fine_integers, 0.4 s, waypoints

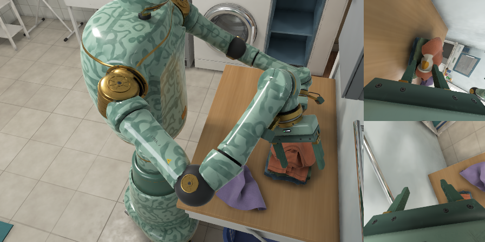R 538 -267 1151, 43 -31 -85, -85 18 -49, 80. L 565 95 878, 5 -84 -54, 4 -54 84, 40. Base. Camera 416 -757 1790, -24 64 -73, 96 28 -6
53837,-26673,115115,-17468,22886,-7834,7998,56500,9461,87757,21383,686,320,4030,0,0,0

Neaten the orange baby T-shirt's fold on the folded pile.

53830,-26664,115120,-17469,22885,-7838,7998,56343,11259,89714,22552,700,348,4030,3,-7,0
